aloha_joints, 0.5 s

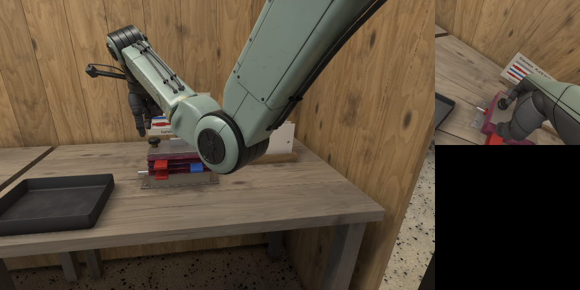R joints 23 24 98 -26 -94 39, 610 -305 1039, 0 1 -100, 35 -94 -1, 29, tips 19 21 149, 20 88 150, 8 52 89, -13 48 79. Torso joints 763. Base. Camera 158 280 1261, 32 -87 -37, -94 -35 0
[0.399, 0.418, 1.707, -0.449, -1.648, 0.673, 0.26, 0.019, 0.021, 0.149, 0.020, 0.088, 0.150, 0.008, 0.052, 0.089, -0.013, 0.048, 0.079, 0.763, 0.000, 0.000, 0.000]

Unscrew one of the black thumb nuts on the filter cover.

[0.434, 0.517, 1.450, -0.546, -1.601, 0.920, 0.28, 0.020, 0.020, 0.148, 0.020, 0.092, 0.149, 0.008, 0.053, 0.090, -0.013, 0.049, 0.080, 0.763, 0.000, 0.000, 0.000]
